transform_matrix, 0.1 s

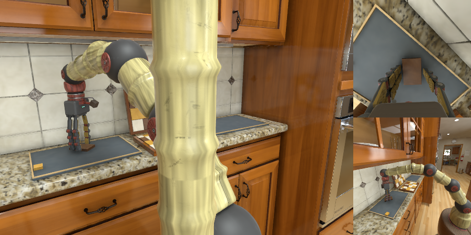R 753 -134 35, 0 0 -100, 42 -91 0, 65. Base. Camera -121 322 351, 61 -76 -23, -78 -63 -2
matrix: 0.906 0.424 0.002 0.753 0.424 -0.906 0.002 -0.134 0.003 0.000 -1.000 0.035; gripper: 0.065
base: 0.000 0.000 0.000

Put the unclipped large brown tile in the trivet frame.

matrix: 0.906 0.424 0.002 0.753 0.424 -0.906 0.002 -0.134 0.003 -0.001 -1.000 0.035; gripper: 0.051
